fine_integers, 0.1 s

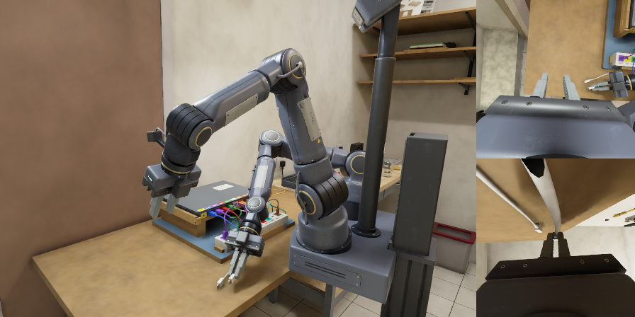R 251 335 39, -15 79 -59, -98 -19 1, 9. L 312 542 284, 46 -8 -88, -16 -99 0, 31. Base. Camera -185 984 543, 54 -81 -21, -83 -56 2
25133,33541,3861,-18321,15206,9374,872,31232,54229,28389,30006,-2408,7418,3072,0,0,0

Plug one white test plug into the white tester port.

25966,33423,9413,-16822,16403,8496,0,31188,54222,28401,30007,-2409,7424,3072,3,0,1
